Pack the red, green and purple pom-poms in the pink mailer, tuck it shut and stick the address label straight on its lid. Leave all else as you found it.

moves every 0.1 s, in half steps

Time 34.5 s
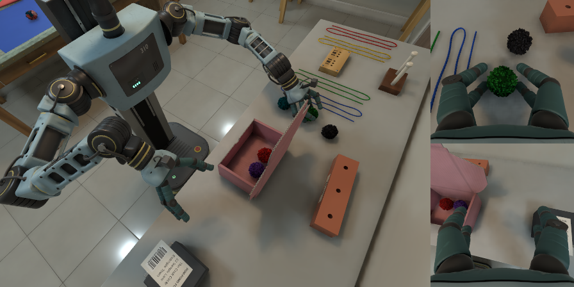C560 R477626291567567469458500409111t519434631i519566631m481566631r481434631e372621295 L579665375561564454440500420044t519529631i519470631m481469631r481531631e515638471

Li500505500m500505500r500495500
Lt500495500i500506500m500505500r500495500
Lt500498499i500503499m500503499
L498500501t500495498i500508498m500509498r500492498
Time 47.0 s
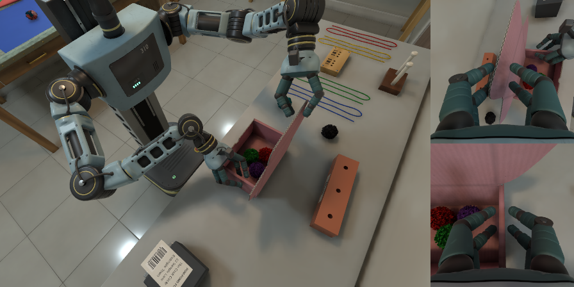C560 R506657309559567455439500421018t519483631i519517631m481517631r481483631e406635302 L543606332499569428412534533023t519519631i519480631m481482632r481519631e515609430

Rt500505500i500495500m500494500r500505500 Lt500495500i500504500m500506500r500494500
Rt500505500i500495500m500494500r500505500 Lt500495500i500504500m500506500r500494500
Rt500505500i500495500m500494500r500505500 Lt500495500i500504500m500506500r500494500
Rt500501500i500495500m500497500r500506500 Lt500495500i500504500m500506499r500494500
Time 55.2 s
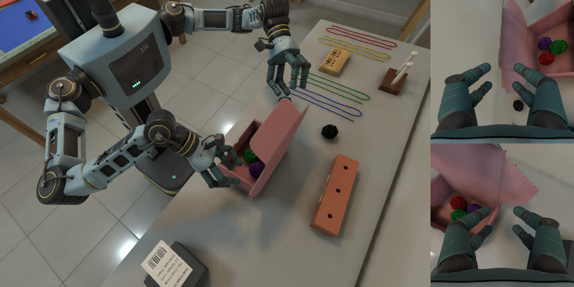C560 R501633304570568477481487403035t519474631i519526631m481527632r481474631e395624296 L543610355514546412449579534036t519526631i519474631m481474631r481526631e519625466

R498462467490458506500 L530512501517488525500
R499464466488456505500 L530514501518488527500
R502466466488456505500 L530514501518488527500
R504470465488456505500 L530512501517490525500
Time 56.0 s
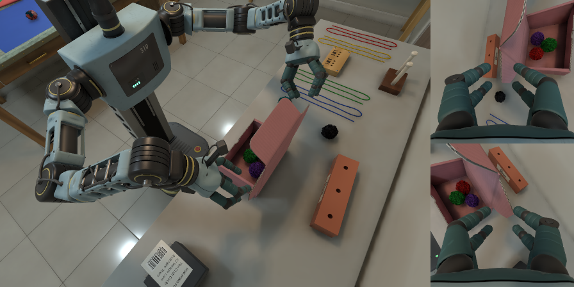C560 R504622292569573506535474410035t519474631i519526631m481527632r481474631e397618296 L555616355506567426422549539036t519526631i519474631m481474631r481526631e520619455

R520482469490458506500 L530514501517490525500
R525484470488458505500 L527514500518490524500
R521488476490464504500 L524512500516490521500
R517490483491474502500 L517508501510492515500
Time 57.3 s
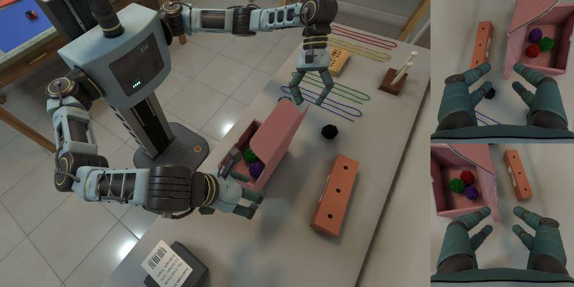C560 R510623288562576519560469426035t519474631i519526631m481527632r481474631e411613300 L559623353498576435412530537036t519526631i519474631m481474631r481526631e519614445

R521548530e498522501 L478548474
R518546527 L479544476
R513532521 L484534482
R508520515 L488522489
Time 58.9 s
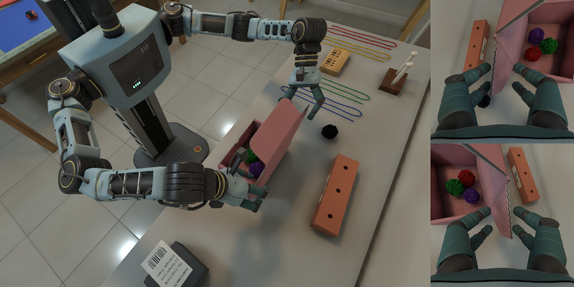C560 R514631292562576519560469426035t519474631i519526631m481527632r481474631e411618300 L556631349499576435412530536036t519526631i519474631m481474631r481526631e519620445

hold
Rt500505500i500495500m500494500r500505500 Lt500495500m500505500r500495500
Rt500505500i500495500m500494500r500505500 Lt500495500i500505500m500505500r500495500
Rt500505500i500495500m500494500r500505500 Lt500495500i500505500m500505500r500495500
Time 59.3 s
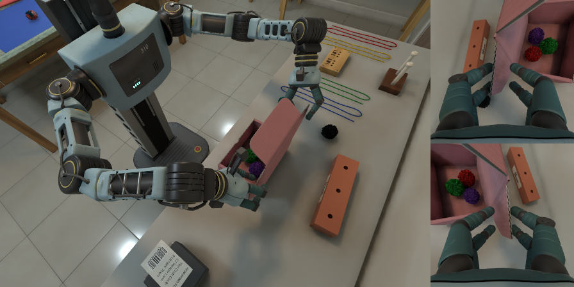C560 R514631292562576519560469426024t519480631i519520631m481520631r481480631e411618300 L556631349499576435412530536025t519520631i519479631m481479631r481521631e519620445

Rt500505500i500495500m500494500r500505500 Lt500495500m500505500r500495500
Rt500505500i500495500m500494500r500505500 Lt500495500i500505500m500505500r500495500
Rt500505500i500495500m500494500r500505500 Lt500495500i500504500m500505500r500495500
Rt500505500i500495500m500494500r500505500 Lt500495500i500504500m500505500r500495500
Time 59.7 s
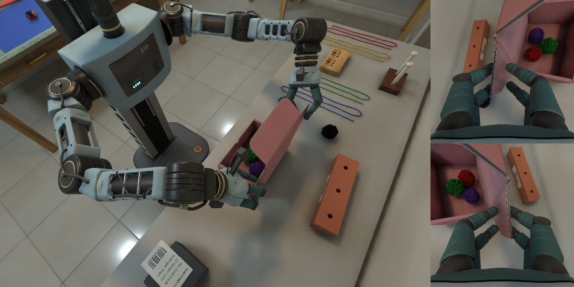C560 R514631292562576519560469426010t519487631i519514631m481512632r481486631e411618300 L556631349499576435412530536012t519513631i519485631m481486631r481514631e519620445

Rt500505500i500495500m500494500r500505500 Lt500495500i500505500m500505500r500495500
Rt500505500i500495500m500494500r500505500 Lt500495500m500505500r500495500
Rt500505500i500495500m500494499r500505500 Lt500495500i500504500m500505500r500495500
Rt500500499i500495500m500499499r500505500 Lt500495500i500505500m500505500r500495500
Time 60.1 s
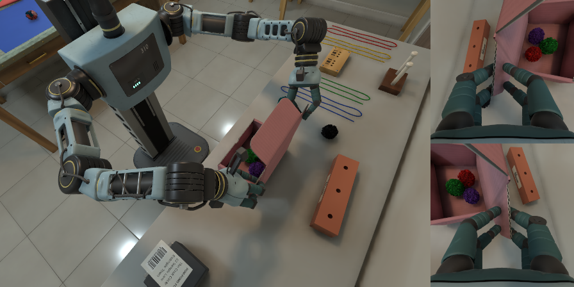C560 R514631292562576519560469426001t519491632i519509631m481508632r481491632e411618300 L556631349499576435412530536002t519507631i519489631m481490631r481509631e519620445

Rt500502499i500498499m500496498r500502499 Lt500500499m500499500r500495500
Rt500505498i500494497m500491496r500507497 Lt500498499i500503499m500504498r500497499
Rt500508497i500489494m500486494r500511494 Lt500494497i500508496m500510495r500493496
Rt500509496i500487494m500484493r500513493 Lt500491496i500512494m500515493r500489494
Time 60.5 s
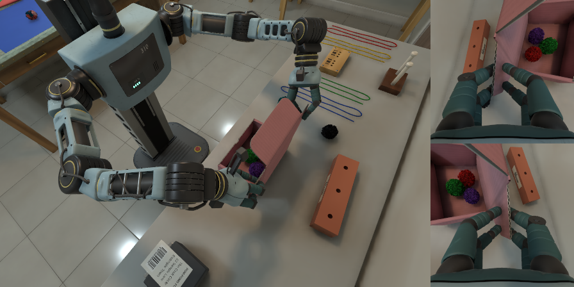C560 R514631292562576519560469426000t519492631i519508631m481507631r481492631e411618300 L556631349499576435412530536000t519507631i519491631m481491631r481507631e519620445

Rm500485493 Li500512494r500489494
R497498503500504500500 L497498503500496500500
R495498504501508502500 L494498502501492502500
R492498507505518503500 L491498505502484506500
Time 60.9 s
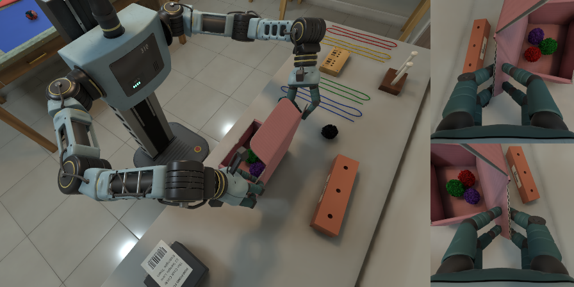C560 R514631293562576518558470425000t519493630i519508631m481507631r481492631e410618300 L555631349500576435411530534000t519506630i519491631m481491631r481506630e519620445

R489498512508528506500 L487498506505474509500
R488498516512536508500 L483498507506466513500
R486498518515540511500 L480498507507460517500
R487498519518540511500 L478498506504458520500
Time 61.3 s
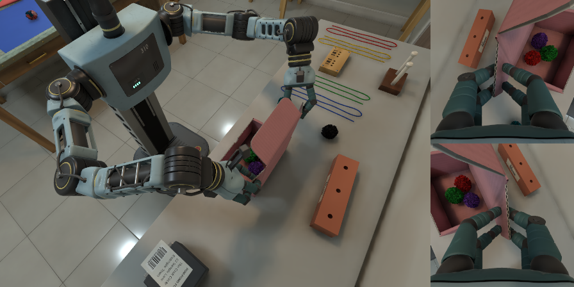C560 R512631295561579510543479412000t519492631i519507631m481507631r481492630e408618299 L553631350507579439404521516000t519506630i519491630m481491631r481506630e519620447

R490498519519542510500 L477498504503458521500
R492498521521542508500 L477498504501458523500
R493500522522542507500 L477498501500460524500
R494500524525540504500 L477498499498460525500
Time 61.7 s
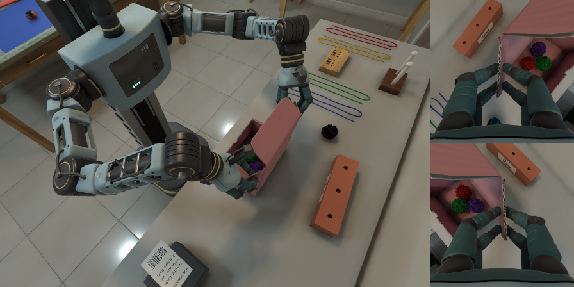C560 R511631298559581505520492402000t519492631i519507630m481506631r481492630e408617299 L549631350511581442401507492000t519506630i519492630m481492630r481506630e520619448

R496500522527540503500 L479498497497460527500
R499500523527540500500 L478500496494460527500
R500500521526540499500 L478500496491462524500
R500500524526540496500e496504498 L478500496489462523500
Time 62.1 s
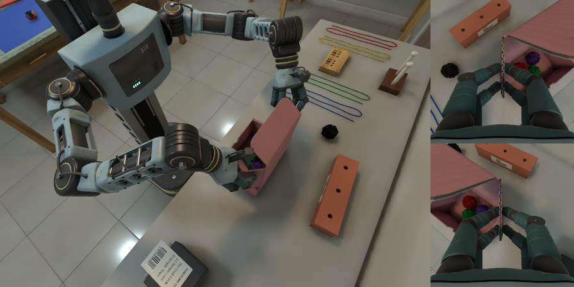C560 R510631301559581504499505400000t519492631i519506630m481506631r481492630e408618299 L547631350512581442404494471000t519506631i519492630m481492630r481506630e519620448

R500500524526540493500 L478500493486460520500i500509496m500511496
R500502524525538489500i500491495m500488494 L478502493485460519500e497526508
R500504524522538483500 L475502493479462516500
R497506524518536479500 L475506496474468512500
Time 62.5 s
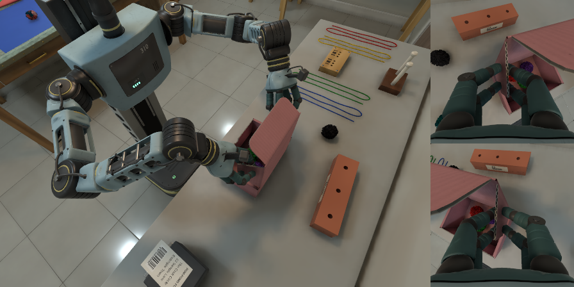C560 R511632305565576500474522406000t519492631i519506629m481506630r481491631e406620298 L543631348518576438416478449000t519507631i519492630m481492630r481507631e519624449

R494508527512534474500 L475510498467472508500
R490512528503528470500 L474512504463480500500
R487518527492524467500 L474518507462488493500
R483522526482520468500i500492497m500489496 L474522512463494485500
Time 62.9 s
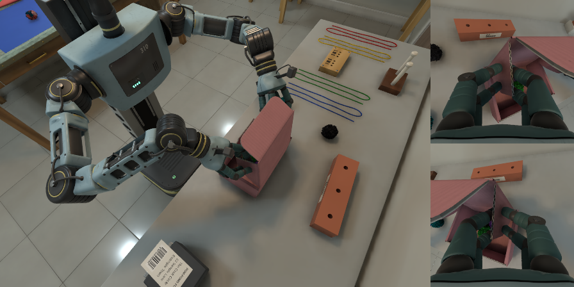C560 R509634309576563488463527411000t519491631i519506629m481505630r481491631e399625297 L539634349526562426422468446000t519508631i519493629m481493630r481508631e518631457

R479526524475518469500 L473526515465500475500i500507498m500509497r500488494
R479528521469514471500 L475530517469504468500
R479532518465512472500 L478532517471506464500
R479532516463510474500e477554513 L480532517475508463500
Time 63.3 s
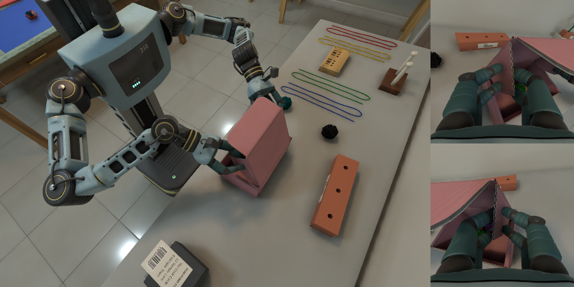C560 R506638312584546471459517410000t519491631i519506629m481505630r481491631e393631297 L535638351535541416416474452000t519508631i519493630m481493630r481508631e515638469

R482532513463508476500e480560517 L483534517478512463500
R484528509469506480500e480560520 L486530515482512468500
R487522506474504483500t500510496r500514494e483548517 L491522511486510475500
R491514505482502489500e486534512 L492514507491508484500
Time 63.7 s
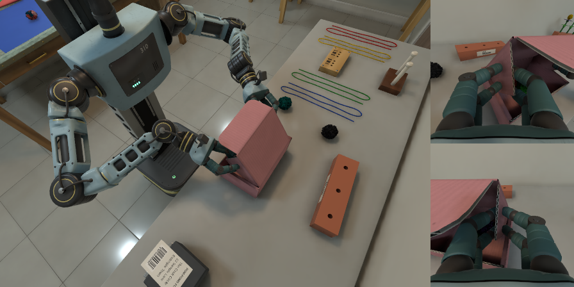C560 R503642314587529461458506410000t519492631i519506630m481505631r481491631e389641300 L533642353536526411410485459000t519508631i519493630m481493630r481508631e511642477

R496508501490500495500e494518508
L498504501t500489495i500506497r500487493
hold
hold
Lt500492496i500505498m500506498r500490495
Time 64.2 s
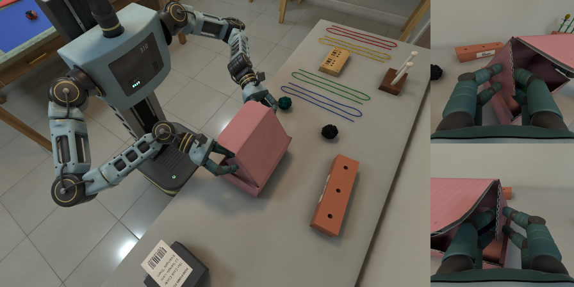C560 R503643314588527461458504409000t519492631i519507630m481506631r481491631e388643301 L533643354536525410409487461000t519508631i519493629m481493630r481508631e510643478

Lt500497499i500502500m500502500r500497499
Lt500501500i500499500m500499500r500501500
Lt500503500i500497500m500497500r500503500
Rr500514493 Lt500505499i500495500m500495500r500505499
Lt500514499i500484501m500484501r500514499
Lt500512499m500484500r500512499
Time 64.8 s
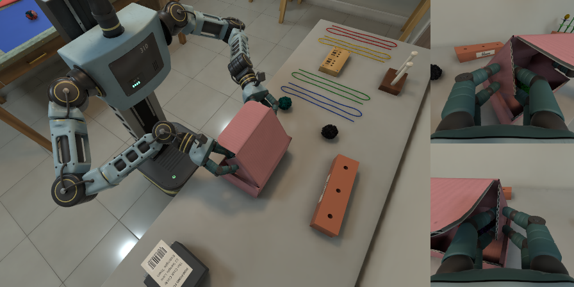C560 R503643314588527461458504409000t519492631i519507630m481506631r481491631e388643301 L533643354535525410409487461012t519515631i519487630m481487630r481514631e510643479

Lt500507500i500491501m500491501r500508500
hold
hold
L497498503m500501500
L491498508
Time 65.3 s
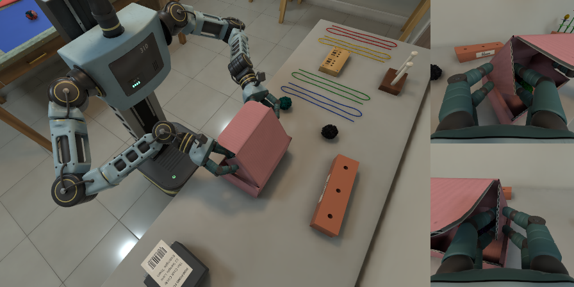C560 R503643314588527461458504409000t519492631i519507630m481506631r481491631e388643301 L533643354535524410409487461028t519522631i519478631m481477631r481522631e510643479

L482500513
L467500523
L457500533502500499500
L453496541506500495500
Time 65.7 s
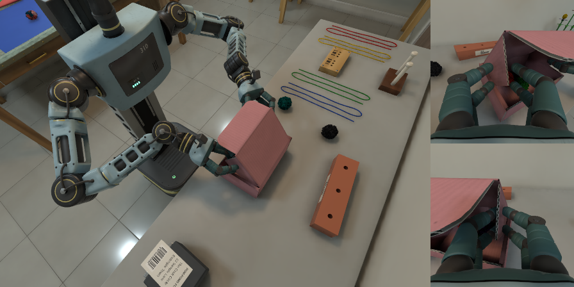C560 R503643314588527461458504409000t519492631i519507630m481506631r481491631e388643301 L528643357535525410409487461028t519522631i519478631m481478631r481522631e508643482

L455492545512504492500
L466484546521508487500
L476474545528512483500
L484466543535516480500
